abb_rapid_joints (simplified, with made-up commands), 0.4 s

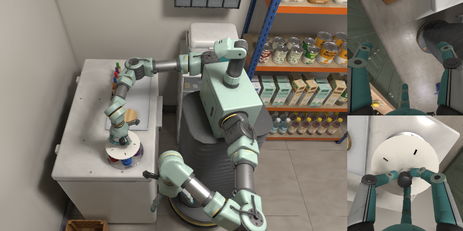R joints 86 14 -88 85 -130 110 145, 522 -21 121, 0 0 -100, 33 94 0, 33, tips 0 -25 146, 24 6 145, -17 16 145. L joints 121 72 -99 122 -117 129 -84, 359 362 289, 0 0 -100, 0 -100 0, 142, tips 0 82 147, 71 -41 147, -71 -41 147. Torso joints 412. Base. Camera 456 731 1275, -15 -59 -79, -98 21 3
T_ROB_R: MoveAbsJ [85.7,14.0,-88.3,85.4,-129.7,109.9,145.4], v10, fine, tool0;
T_ROB_R: g_MoveTo 33.4;
T_ROB_R: Set_thumb [0.0,-25.5,145.7];
T_ROB_R: Set_index [24.4,6.2,145.1];
T_ROB_R: Set_middle [-16.9,16.4,145.1];
T_ROB_L: MoveAbsJ [121.2,71.6,-98.6,121.9,-116.6,128.6,-84.4], v10, fine, tool0;
T_ROB_L: g_MoveTo 142.1;
T_ROB_L: Set_thumb [0.0,82.0,146.6];
T_ROB_L: Set_index [71.1,-41.0,146.5];
T_ROB_L: Set_middle [-71.1,-41.0,146.5];
Set_torso [412.1];
Set_base [0.0,0.0,0.0];

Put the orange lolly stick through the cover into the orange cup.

T_ROB_R: MoveAbsJ [88.9,15.1,-87.6,86.2,-128.0,112.5,144.8], v60, fine, tool0;
T_ROB_R: g_MoveTo 47.1;
T_ROB_R: Set_thumb [0.0,-31.1,146.7];
T_ROB_R: Set_index [27.3,14.8,146.5];
T_ROB_R: Set_middle [-27.4,16.3,146.3];
Set_base [0.1,0.0,0.0];
